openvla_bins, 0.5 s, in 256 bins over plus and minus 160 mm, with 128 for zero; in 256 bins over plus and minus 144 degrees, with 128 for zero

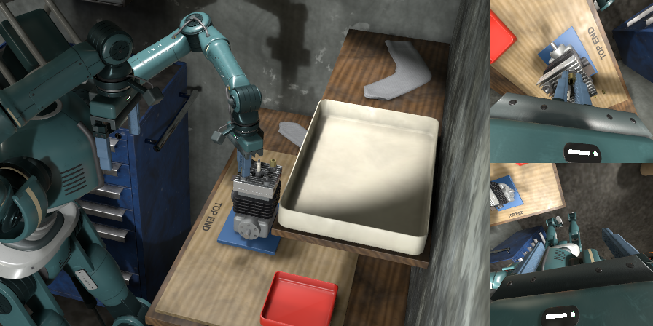R -230 -34 1229, -3 80 60, -29 57 -77, 110. L -3 16 1684, -3 80 60, -44 -54 71, 13. Base. Camera 1240, 3 -80 -60

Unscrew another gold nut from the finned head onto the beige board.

128 128 128 128 128 128 255 128 128 128 129 95 103 65 128 128 128
